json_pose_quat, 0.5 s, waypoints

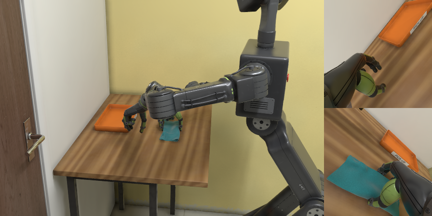R 423 -129 14, 1 1 -100, 98 17 1, 65, tips 15 3 124, 24 83 125, 7 83 125, -10 40 60, -21 39 54. L 519 85 94, 1 1 -100, -98 19 0, 40, tips 15 -19 124, 24 -74 125, 6 -74 125, -10 -40 66, -22 -39 59. Base. Camera -39 1510 821, 27 -88 -38, -95 -30 0
{"right": {"position": [0.423, -0.129, 0.014], "rotation": [0.000, -0.642, -0.766, -0.006], "gripper": 0.065, "thumb": [0.015, 0.003, 0.124], "index": [0.024, 0.083, 0.125], "middle": [0.007, 0.083, 0.125], "ring": [-0.010, 0.040, 0.060], "little": [-0.021, 0.039, 0.054]}, "left": {"position": [0.519, 0.085, 0.094], "rotation": [0.005, -0.637, 0.770, 0.001], "gripper": 0.040, "thumb": [0.015, -0.019, 0.124], "index": [0.024, -0.074, 0.125], "middle": [0.006, -0.074, 0.125], "ring": [-0.010, -0.040, 0.066], "little": [-0.022, -0.039, 0.059]}, "base": [0.000, 0.000, 0.000]}

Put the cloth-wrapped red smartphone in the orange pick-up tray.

{"right": {"position": [0.422, -0.129, 0.013], "rotation": [0.004, -0.642, -0.767, -0.002], "gripper": 0.050, "thumb": [0.017, 0.043, 0.118], "index": [0.022, 0.064, 0.122], "middle": [0.006, 0.067, 0.122], "ring": [-0.010, 0.041, 0.057], "little": [-0.021, 0.040, 0.051]}, "left": {"position": [0.520, 0.085, 0.093], "middle": [0.006, -0.075, 0.125], "little": [-0.021, -0.039, 0.058]}}
